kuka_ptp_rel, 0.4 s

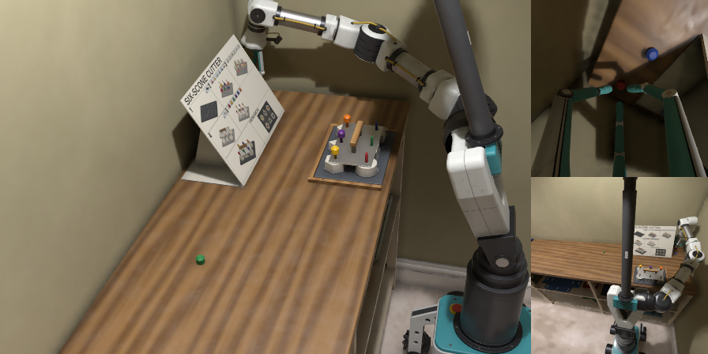R joints 127 38 -92 50 94 -91 -78, 860 -430 56, 25 5 -97, 0 100 5, 33, tips 0 -23 199, 20 11 200, -20 12 199. Torso joints 123. Base. Camera 153 1370 1074, 28 -76 -59, -95 -29 -7

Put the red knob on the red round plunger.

PTP_REL {A1 -0.36, A2 0.12, A3 0.15, A4 0.24, A5 -0.17, A6 0.25, A7 0.12}
GRIP(33.0)
